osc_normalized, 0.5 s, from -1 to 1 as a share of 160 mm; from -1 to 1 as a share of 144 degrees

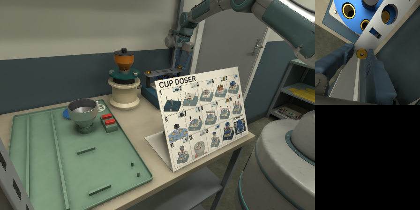R 780 -118 159, 10 4 -99, 93 34 11, 36. Base. Camera -3 557 483, 70 -50 -50, -54 -84 8

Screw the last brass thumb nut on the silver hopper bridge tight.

[-0.048, 0.062, 0.004, 0.000, 0.001, 0.348, 0.21, 0.000, 0.000, 0.000]
